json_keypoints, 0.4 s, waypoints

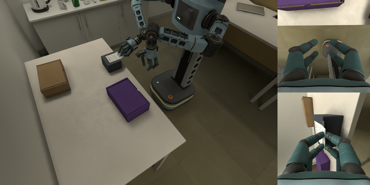R 601 -85 884, 91 0 -42, -42 -1 -91, 0, tips 19 -4 131, 19 7 131, -19 7 130, -19 -4 131. L 555 202 980, -1 0 -100, 0 -100 0, 30, tips 18 23 131, 19 -23 131, -19 -23 131, -19 23 131. Base. Camera 975 736 1618, -33 -49 -80, -85 52 3
{"right": {"points": [492.0, -85.8, 933.7, 605.2, -85.4, 892.6, 596.9, -85.5, 874.5], "thumb": [18.7, -4.1, 130.6], "index": [18.6, 6.8, 131.4], "middle": [-18.6, 7.0, 130.4], "ring": [-18.6, -4.4, 130.7]}, "left": {"points": [556.1, 201.5, 1099.7, 555.3, 176.6, 979.7, 555.3, 226.4, 979.8], "thumb": [18.5, 23.2, 131.1], "index": [18.6, -22.8, 131.0], "middle": [-18.6, -23.0, 131.3], "ring": [-18.6, 23.2, 130.9]}, "base": [0.0, 0.0, 0.000]}

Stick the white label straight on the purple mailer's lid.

{"right": {"points": [472.0, -85.5, 983.6, 584.9, -85.4, 941.9, 576.5, -85.3, 923.8], "thumb": [18.7, 11.5, 122.9], "index": [18.6, -17.5, 117.4], "middle": [-18.6, -14.1, 118.0], "ring": [-18.6, 18.3, 117.1]}, "left": {"points": [555.3, 201.2, 1100.4, 554.3, 176.5, 980.3, 554.4, 226.3, 980.4], "thumb": [18.5, 22.9, 130.7], "index": [18.6, -23.1, 131.1], "middle": [-18.6, -23.3, 131.3], "ring": [-18.6, 23.5, 131.0]}, "base": [-0.1, -0.2, -0.001]}
